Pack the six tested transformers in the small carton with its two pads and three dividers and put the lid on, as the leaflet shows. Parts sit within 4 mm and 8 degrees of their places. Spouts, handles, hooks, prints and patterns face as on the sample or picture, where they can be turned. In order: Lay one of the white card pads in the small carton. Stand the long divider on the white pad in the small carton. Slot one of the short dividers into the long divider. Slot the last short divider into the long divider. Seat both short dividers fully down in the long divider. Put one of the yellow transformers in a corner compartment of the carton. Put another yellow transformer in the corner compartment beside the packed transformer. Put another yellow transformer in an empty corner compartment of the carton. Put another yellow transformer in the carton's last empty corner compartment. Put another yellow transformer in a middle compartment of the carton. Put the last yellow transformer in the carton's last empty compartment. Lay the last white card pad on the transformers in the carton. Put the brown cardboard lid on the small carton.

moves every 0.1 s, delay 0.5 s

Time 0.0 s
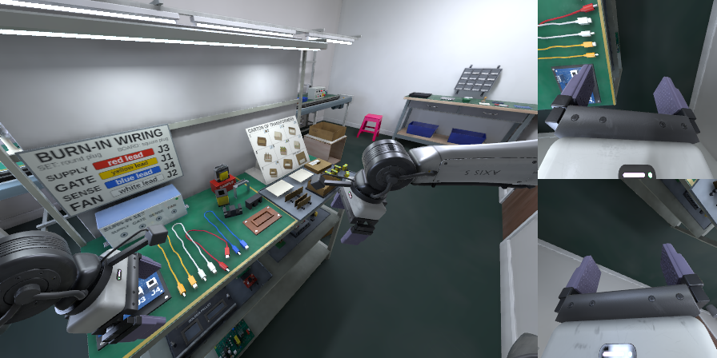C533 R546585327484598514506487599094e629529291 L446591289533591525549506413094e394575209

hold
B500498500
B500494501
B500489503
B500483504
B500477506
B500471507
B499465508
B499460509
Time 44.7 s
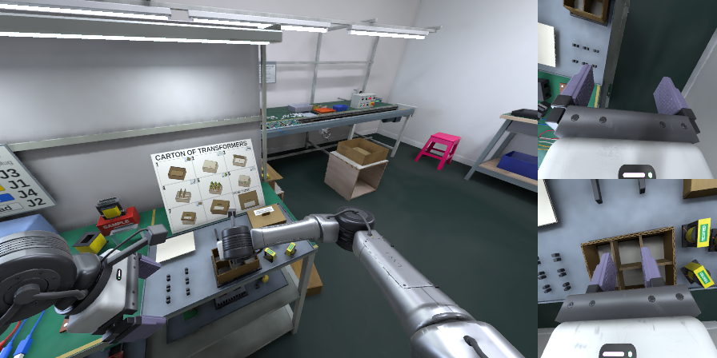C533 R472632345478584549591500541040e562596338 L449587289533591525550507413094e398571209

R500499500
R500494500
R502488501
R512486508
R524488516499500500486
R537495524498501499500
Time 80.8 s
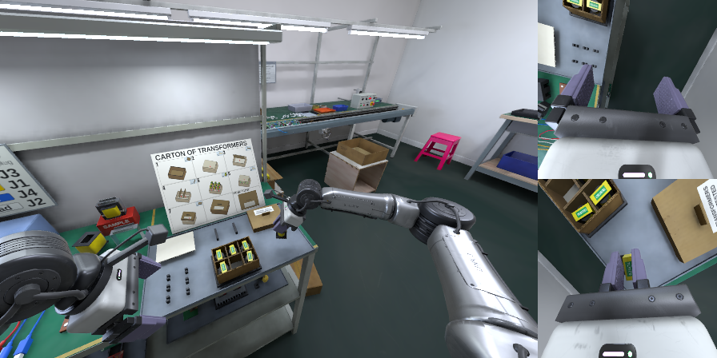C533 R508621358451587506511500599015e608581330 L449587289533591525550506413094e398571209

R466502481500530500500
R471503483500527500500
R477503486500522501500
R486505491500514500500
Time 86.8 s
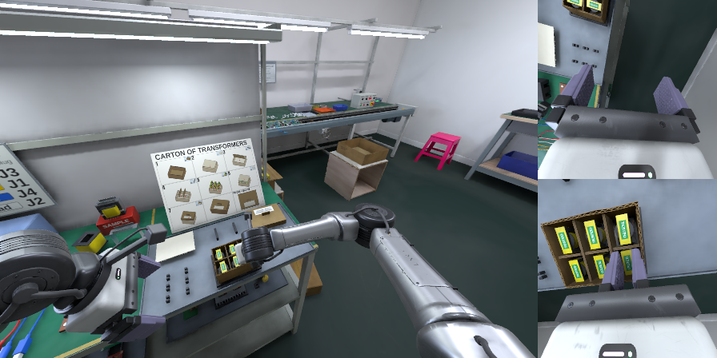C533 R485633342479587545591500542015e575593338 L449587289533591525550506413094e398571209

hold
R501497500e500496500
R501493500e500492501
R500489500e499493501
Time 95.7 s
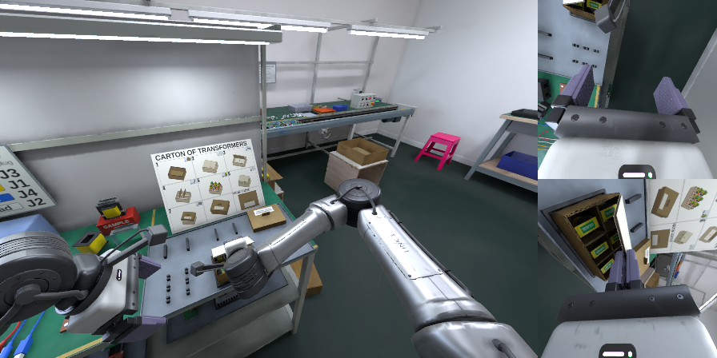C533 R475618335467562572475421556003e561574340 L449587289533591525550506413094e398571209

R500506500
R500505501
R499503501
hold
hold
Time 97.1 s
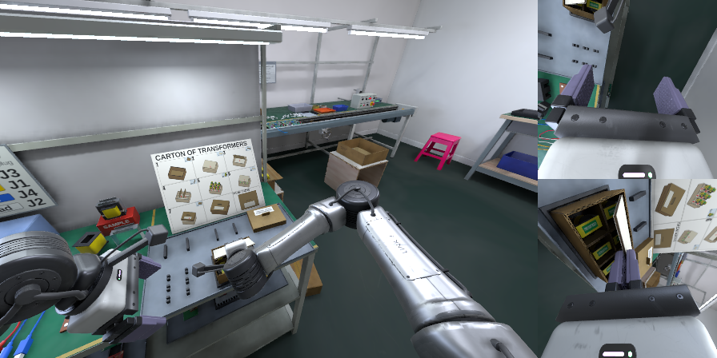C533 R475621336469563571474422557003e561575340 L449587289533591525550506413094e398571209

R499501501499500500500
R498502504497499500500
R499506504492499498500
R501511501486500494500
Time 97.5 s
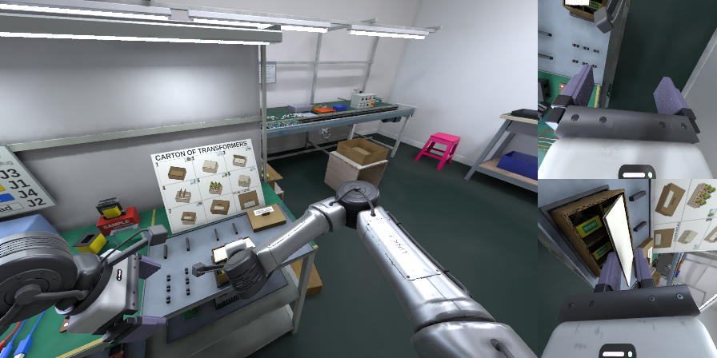C533 R475621336469563571474422557024e561575340 L449587289533591525550506413094e398571209

R502515497484500492500
R502517495485500493500
R502515494488500495500
R503510494492500497500
R503505494496500498500
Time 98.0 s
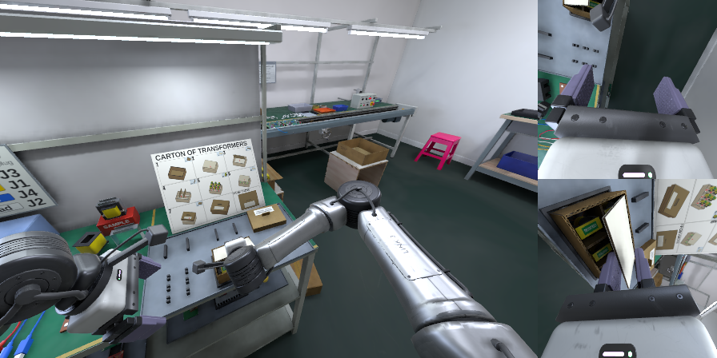C533 R475622337469567567472426561024e562576340 L449587289533591525550506413094e398571209

R503502494
R502501495
hold
hold
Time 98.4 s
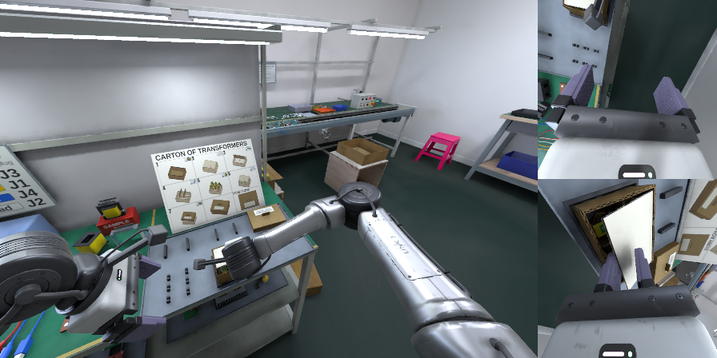C533 R476629335477582552466443575024e562577340 L449587289533591525550506413094e398571209

hold
R500496500
R501492502
R505490512498500500500
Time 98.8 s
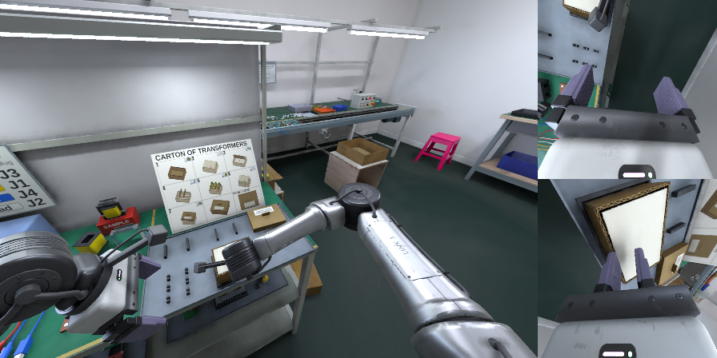C533 R477630333478585548465447577024e562577340 L449587289533591525550506413094e398571209

R510491525496500501494
R514494537492500502500
R517497545488501503500
R518500548485501505500e533497497
R518500548484500505500
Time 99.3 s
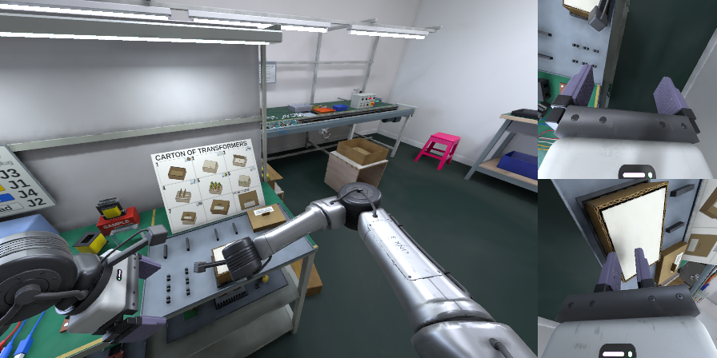C533 R477629333478585549465447577024e562577340 L449587289533591525550506413094e398571209

R518501548484499505500
R518502547484499505500
R518502547484498506500
R518502547484498506500
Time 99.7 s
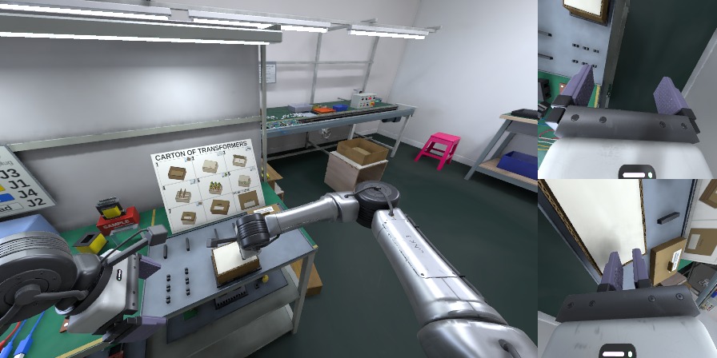C533 R483626347476589539466455583018e574575340 L449587289533591526550507413094e398571209

R518502546484497505500
R516501543486497505500
R513501535489497504500
R509501526492498503500
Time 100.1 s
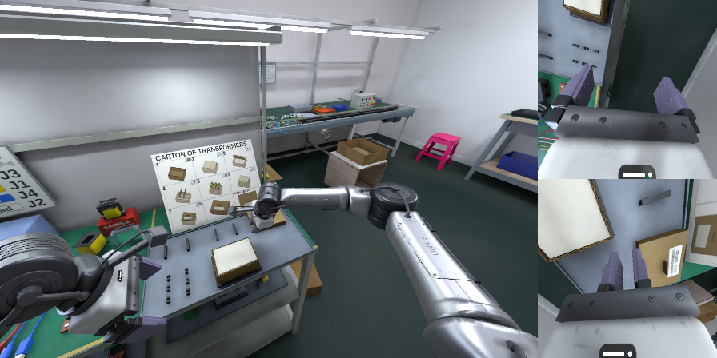C533 R490627368470594516469474591018e583576339 L449588289533591525550506413094e398571209

R505501515495499502500
R503501507
hold
hold
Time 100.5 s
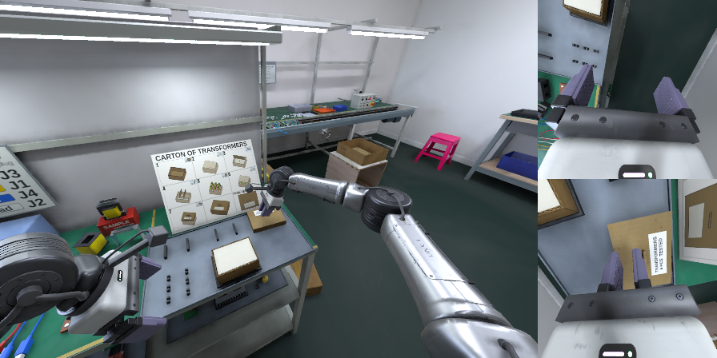C533 R498628387462592493467493594018e579580339 L449588289533591526550507413094e398571209

hold
R496506499
R493514498
R490521496
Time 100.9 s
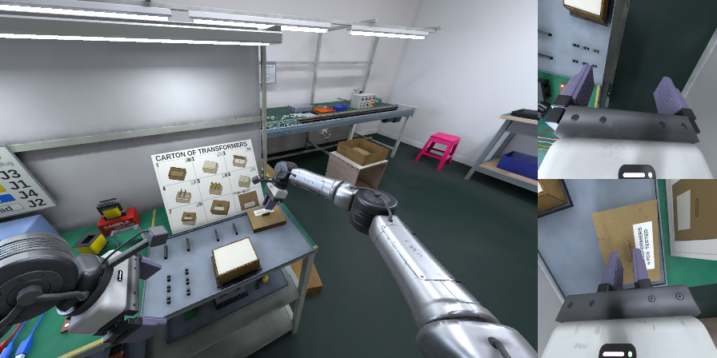C533 R501628395459590484465500594018e572581340 L449588289533591525550507413094e398571209

R490523496
R493517497500501500500
R496509499
R499503500
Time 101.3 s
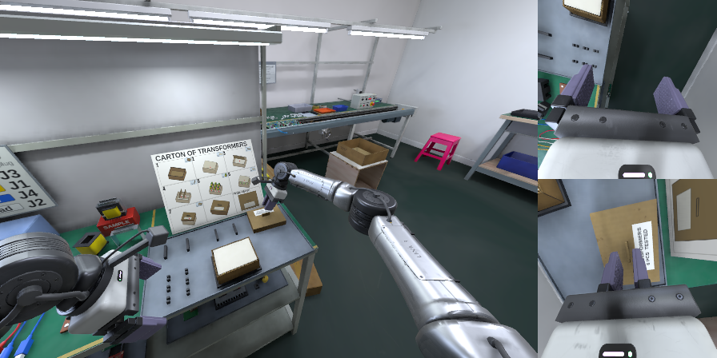C533 R500630395459590485465500594018e572582340 L449588289533591526550507413094e398571209

hold
R500500500500500500482
hold
hold
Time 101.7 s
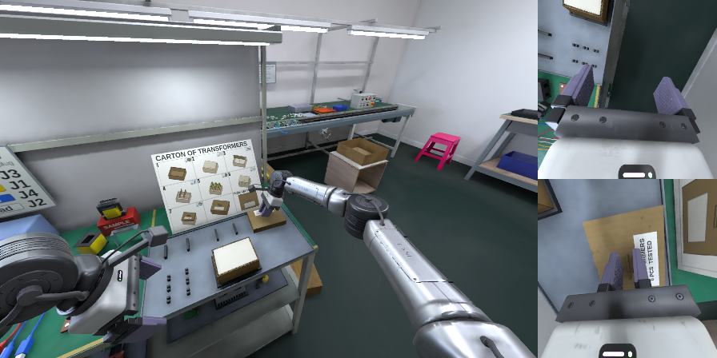C534 R496638393459590485465500594018e569586340 L449588289533591525550506413094e398571209

hold
hold
hold
hold
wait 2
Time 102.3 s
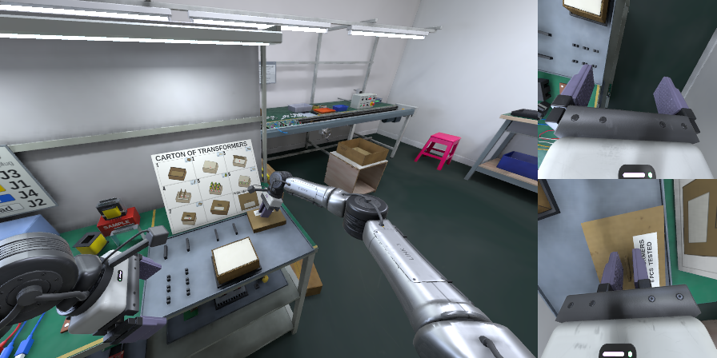C533 R496638393459590485466500594018e568586340 L449588289533591525550506413094e398571209

hold
R500495500
R500489499500501500500
R498482496500507500500
R496479492500515500500
R494481488500524500500
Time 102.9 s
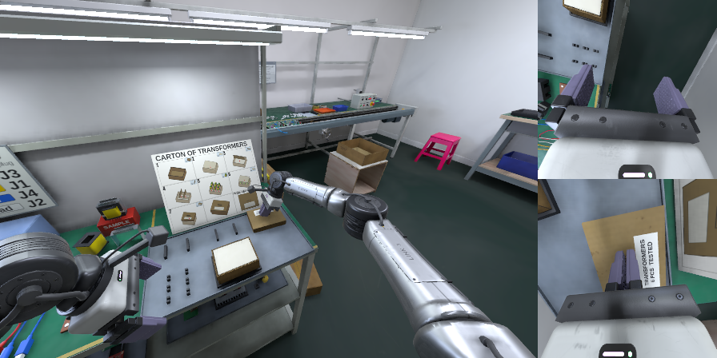C533 R496638393459590485465500594003e568586340 L449588289533591525550506413094e398571209

R494486487500531500500e524484499
R494490487500534500500e519484499
R495491488500535499500e514489498
R495492488500535499500e508490499
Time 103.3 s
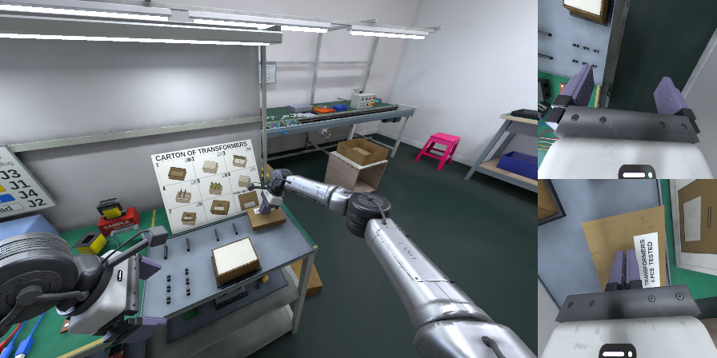C533 R496634393458590487470500595003e571584340 L449588289533591525550507413094e398571209

R494494488500534500500
R496495488500534500500
R496495487500535499500
R495495487500535499500
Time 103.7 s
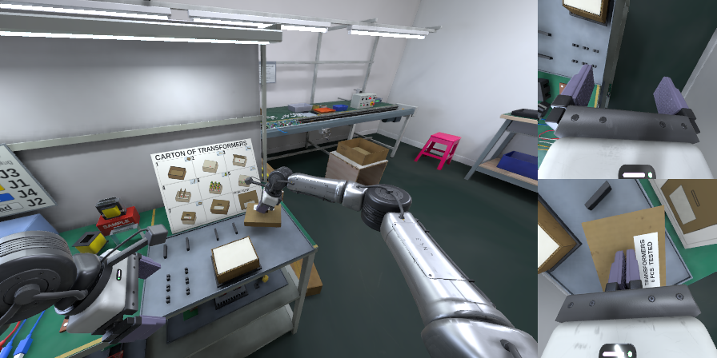C533 R493627388457590505511499599003e580577339 L449587289533591525550506413094e398571209

R495496486500535499500
R496496486500535500500
R497496485500535500500
R497497485499535499500
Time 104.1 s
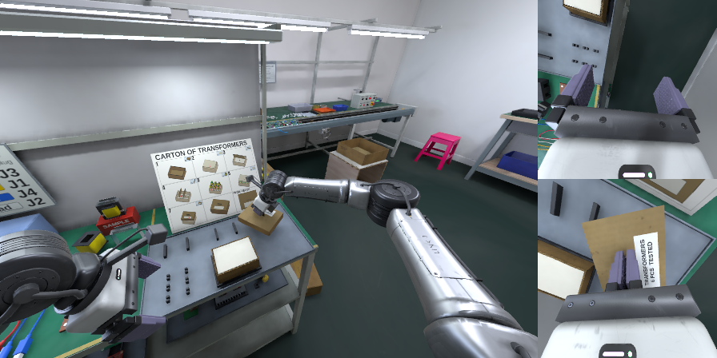C533 R491623382466590526557499582003e582573339 L449587289533591525550506413094e398571209

R496497484499535499500e475494501
R496498484499535500500
R496498484500535500500
R496499483499534499500
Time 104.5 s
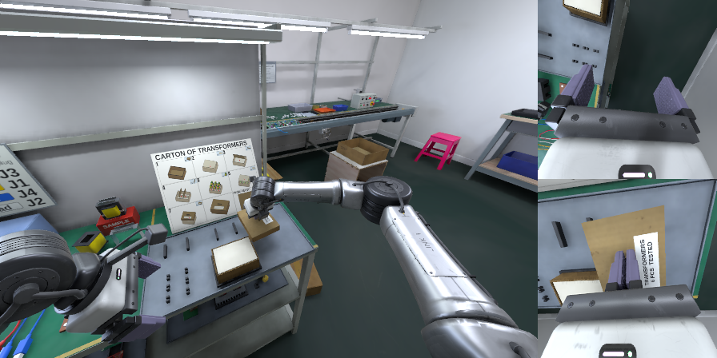C533 R489622376484590539590498543003e576571340 L449587289533591525550506413094e398571209

R496500482499534499500
R496500482499535500500
R496501482500535500500
R496502483499533500500e479497497 Le499500500
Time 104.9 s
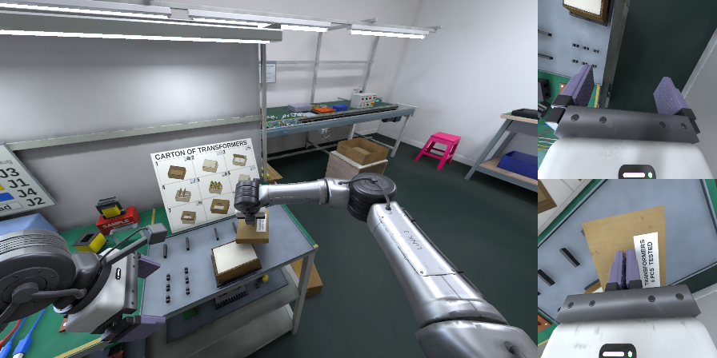C533 R488620370505591542600497493003e566569340 L449587289533591525550506413094e398571209

R495503484499530500500e480488497
R496503487500525500500e484487497
R498504491500519500500e489495498
R500502494499512500500e495500499
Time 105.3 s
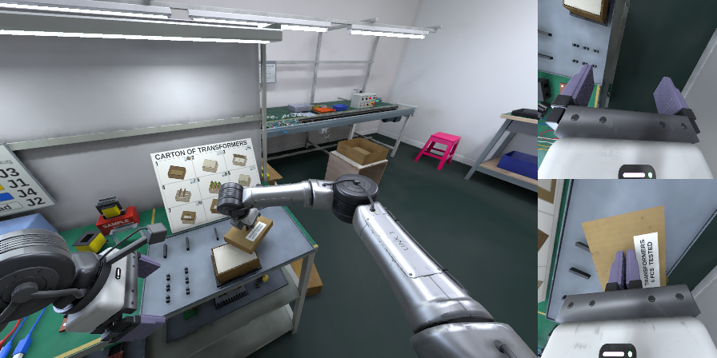C533 R486619362525591533584496445003e556570340 L449586289533591525550506413094e398570209

R500500498500506500500
R499500500500502500500
hold
hold
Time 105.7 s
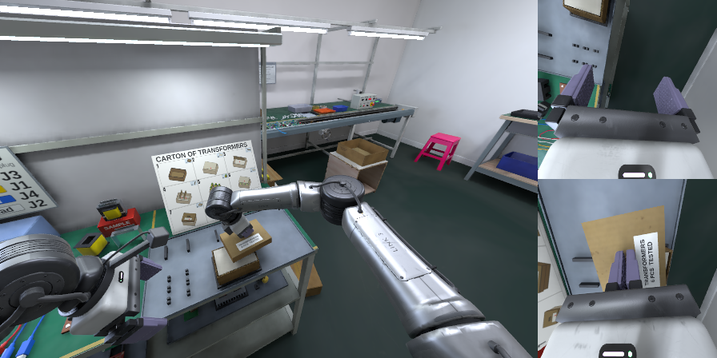C534 R481626360537591518551496414003e544573342 L445592294533591525549507413094e393576214

hold
R491501488e492497498
R482502476499500501500e483493496
R481503476e482492495
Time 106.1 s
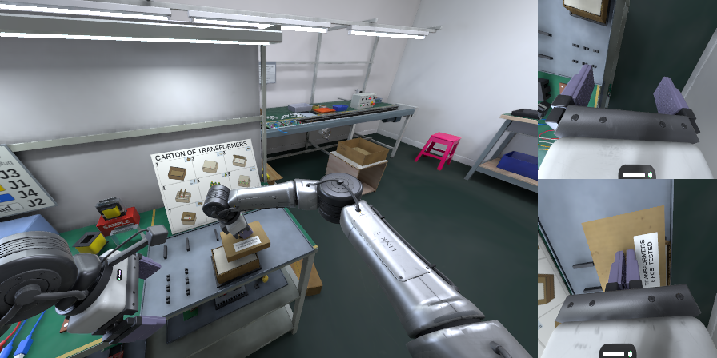C533 R484622354539591513542496409003e546568338 L449588289533591525550506413094e398572209

R487503483499500500500
R494504491
R497504496
R498504497
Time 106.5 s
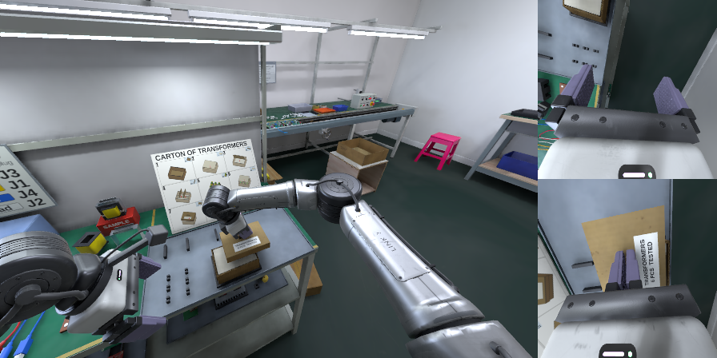C533 R483622352539591513542495409003e545568338 L450588289533591526550506413094e398572209

R498502496
R499501497501500500500
R500502498503500500500
R500503499503500499500
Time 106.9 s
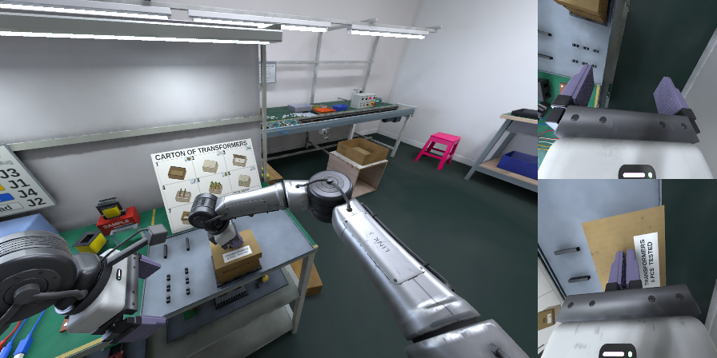C534 R477623345539591512542494409003e539566336 L449587289533591525549506413094e398571209

R499503499503500499500
R500504500503500499500
R500504500
R500503500
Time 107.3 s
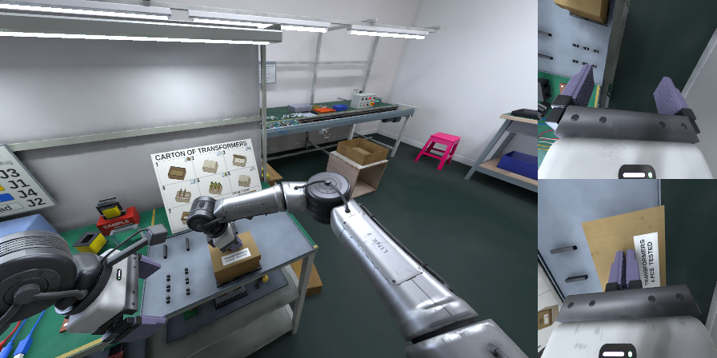C533 R476625343539591513542495409003e539567336 L449587289533591525550507413094e398571209

hold
hold
R500507500
R500512500
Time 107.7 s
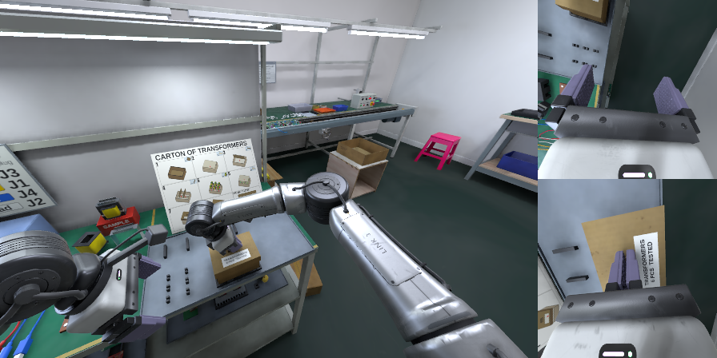C533 R476626343540590517542499409003e538567336 L449587289533591525550506413094e398572209

R500512500
R500509500
R500506500
R501505500
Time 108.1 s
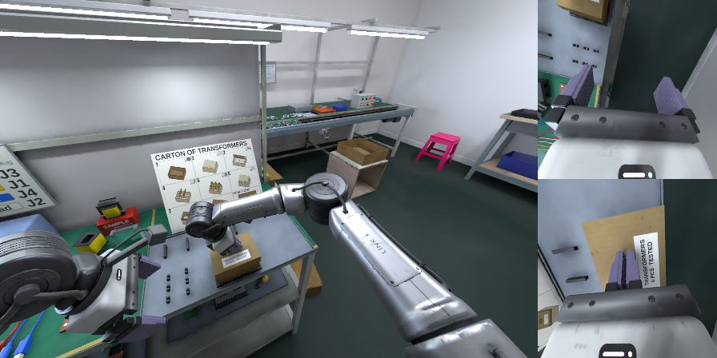C533 R476626343540590518542499409003e537567336 L449587289533591525550506413094e398572209

R501505500
hold
hold
R501502500
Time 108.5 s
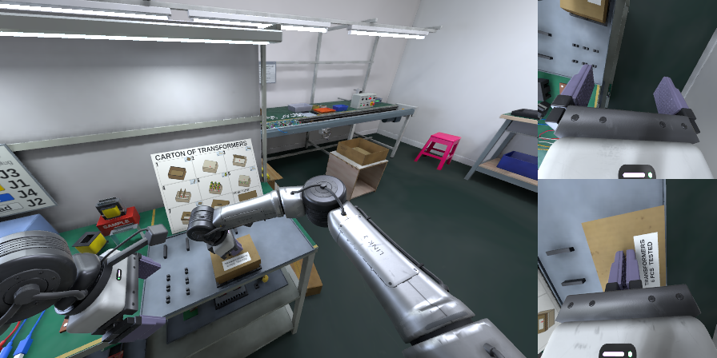C533 R476630343540590518542500409003e537569336 L449587289533591525550506413094e398572209

R501500500500500500517
hold
hold
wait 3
R499498500
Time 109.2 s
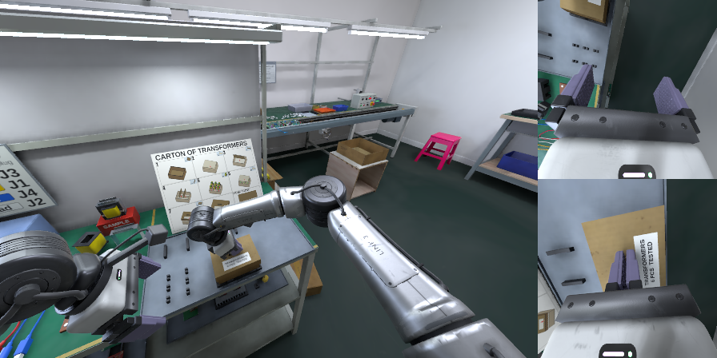C533 R476630343540590518542500409003e537569336 L449587289533591525550506413094e398572209

R497492499
R495484497
R492475496e495484497
R490469496e491472494
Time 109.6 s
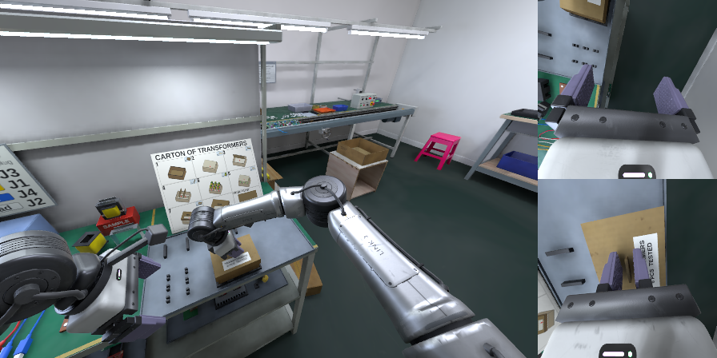C533 R476630343540590518542499409020e537569336 L449587289533591525550506413094e398571209

R489469496e489465491
R490472496e491470491
R494481497
R498490499
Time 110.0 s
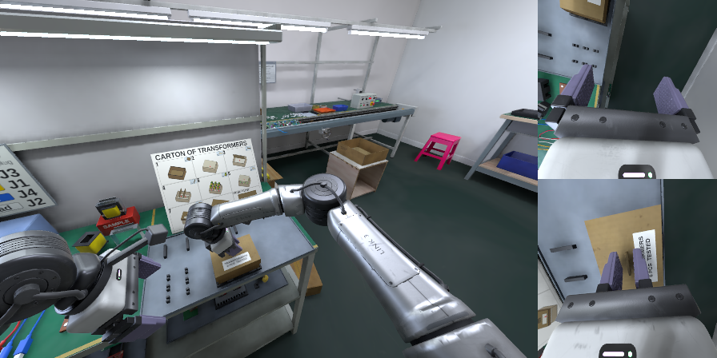C533 R475626342540590518542499409020e536567336 L449587289533591525550506413094e398571209

R499497499
hold
R500500500
hold
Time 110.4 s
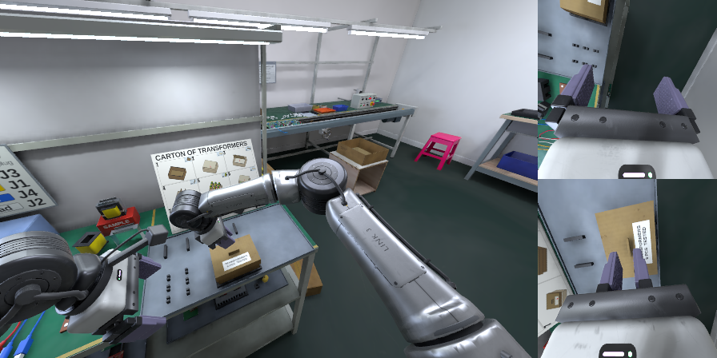C533 R471613341540590518542500409020e532555332 L449587289533591525550506413094e398572209

hold
hold
hold
hold
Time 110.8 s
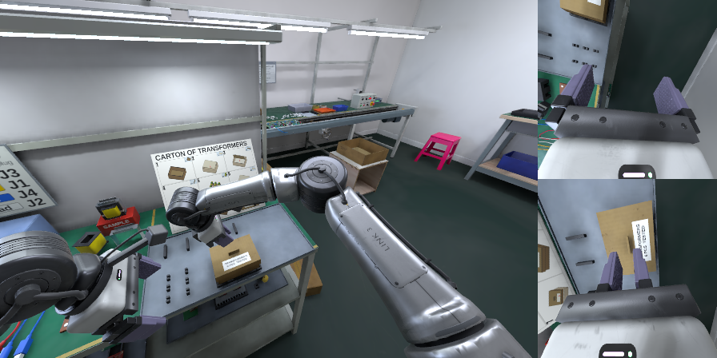C533 R470612340540590518542500409020e532554332 L449587289533591525550506413094e398572209

hold
hold
hold
hold
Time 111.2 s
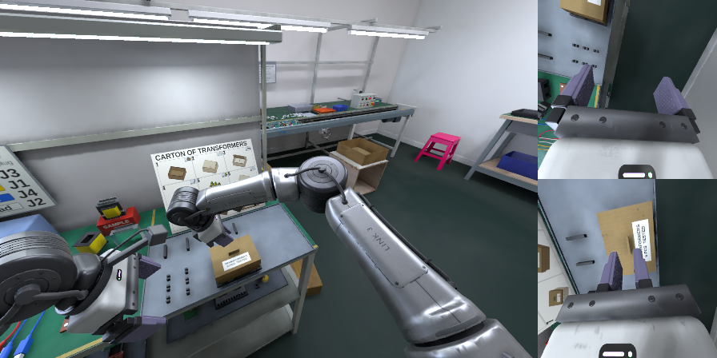C533 R470612340540590518542500409020e532554332 L449587289533591525550506413094e398572209

hold
hold
hold
hold
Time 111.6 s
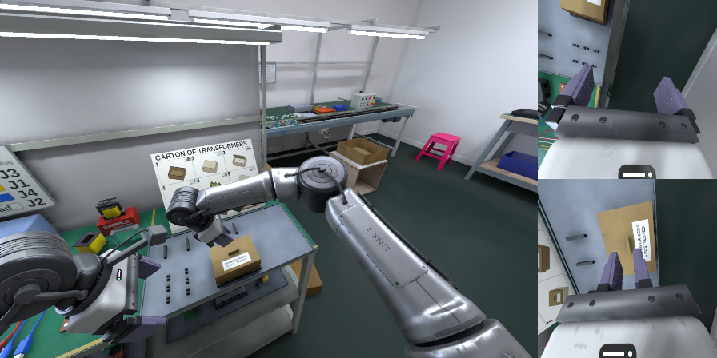C533 R470612340540590518542500409020e532554332 L449587289533591525550506413094e398572209

done
